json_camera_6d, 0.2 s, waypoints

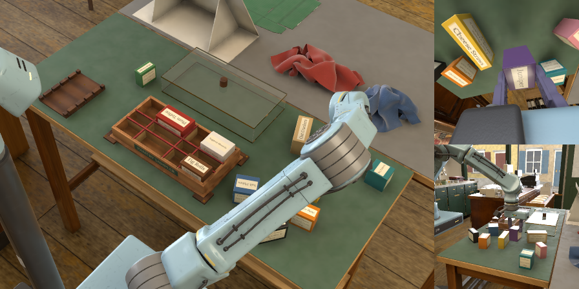R 302 43 1422, -2 64 77, 70 -54 47, 40. Base. Camera 1219, 3 -64 -76
{"arm": {"position": [0.302, 0.043, 1.422], "rotation": [-0.715, -0.546, 0.437, 0.699, -0.540, 0.469], "gripper": 0.040}, "base": [0.000, 0.000, 0.000]}

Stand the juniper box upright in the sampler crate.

{"arm": {"position": [0.271, 0.022, 1.403], "rotation": [-0.722, -0.540, 0.432, 0.692, -0.544, 0.475], "gripper": 0.031}, "base": [0.000, 0.000, 0.000]}
